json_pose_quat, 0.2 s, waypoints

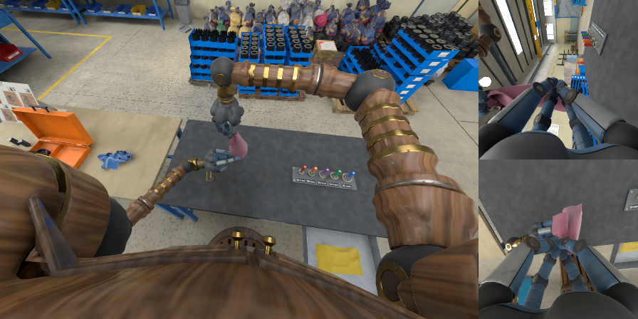R 573 130 1169, -1 -1 -100, -79 -61 1, 7, tips 0 -13 179, 10 -1 180, -2 14 182, -5 1 178. L 542 93 998, 25 -96 14, -66 -27 -70, 0, tips 0 6 182, 13 0 184, -3 -11 184, -14 -3 182. Base. Camera 103 13 1742, 50 7 -86, 15 -99 0
{"right": {"position": [0.573, 0.130, 1.169], "rotation": [0.006, 0.898, -0.440, 0.000], "gripper": 0.007, "thumb": [0.000, -0.013, 0.179], "index": [0.010, -0.001, 0.180], "middle": [-0.002, 0.014, 0.182], "ring": [-0.005, 0.001, 0.178]}, "left": {"position": [0.542, 0.093, 0.998], "rotation": [0.200, 0.326, -0.570, 0.728], "gripper": 0.000, "thumb": [0.000, 0.006, 0.182], "index": [0.013, 0.000, 0.184], "middle": [-0.003, -0.011, 0.184], "ring": [-0.014, -0.003, 0.182]}, "base": [0.000, 0.000, 0.000]}

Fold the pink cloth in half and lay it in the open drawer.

{"right": {"position": [0.574, 0.130, 1.169], "rotation": [0.004, 0.896, -0.444, -0.001], "gripper": 0.000, "thumb": [0.000, -0.001, 0.173], "index": [-0.008, 0.000, 0.169], "middle": [0.000, -0.008, 0.169], "ring": [0.009, 0.000, 0.169]}, "left": {"position": [0.543, 0.093, 0.997], "rotation": [0.200, 0.326, -0.573, 0.725], "thumb": [0.000, -0.015, 0.171], "index": [-0.019, 0.000, 0.164], "middle": [0.000, 0.020, 0.165], "ring": [0.014, 0.000, 0.165]}}
